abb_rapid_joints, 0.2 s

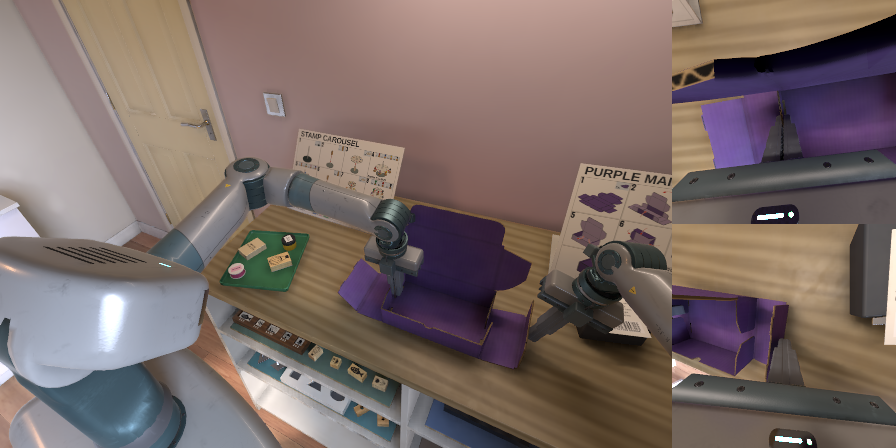R joints 84 46 -83 88 -78 82 -149, 652 -245 54, -5 32 -94, 16 -93 -33, 0. L joints 93 24 -98 103 82 -83 89, 612 71 31, 15 2 -99, 16 -99 0, 2. Torso joints 660. Base. Camera 75 -257 755, 57 54 -62, 63 -77 -10
T_ROB_R: MoveAbsJ [84.3,46.0,-83.2,87.7,-77.8,82.4,-149.2], vmax, fine, tool0;
T_ROB_R: g_MoveTo 0.0;
T_ROB_L: MoveAbsJ [92.5,24.4,-97.8,103.4,81.7,-82.6,89.2], vmax, fine, tool0;
T_ROB_L: g_MoveTo 1.6;
Set_torso [660.0];
Set_base [0.0,0.0,0.0];

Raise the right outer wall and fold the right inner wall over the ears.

T_ROB_R: MoveAbsJ [85.5,44.6,-82.5,89.0,-76.1,82.3,-146.3], vmax, fine, tool0;
T_ROB_R: g_MoveTo 12.3;
T_ROB_L: MoveAbsJ [91.1,24.4,-98.5,102.8,80.9,-81.5,89.0], vmax, fine, tool0;
T_ROB_L: g_MoveTo 0.0;
Set_base [-0.1,0.0,0.0];
